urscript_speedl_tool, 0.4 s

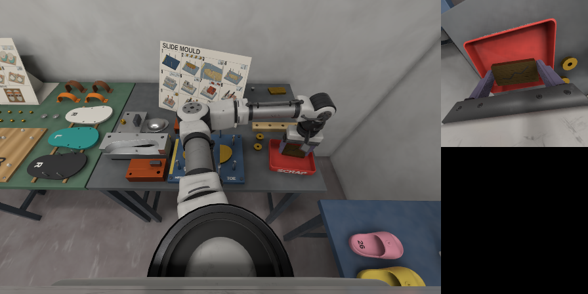R 286 570 389, 0 100 1, -99 0 13, 88. Base. Head 0 54. Camera 608, 0 81 58, 100 0 0

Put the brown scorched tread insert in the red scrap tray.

speedl(in_tool([0.002, -0.001, 0.071, 0.00, 0.00, 0.00]), a=5)
rq_move(74)
set_base([0.000, 0.000, 0.000])
set_head([0.00, 0.00])
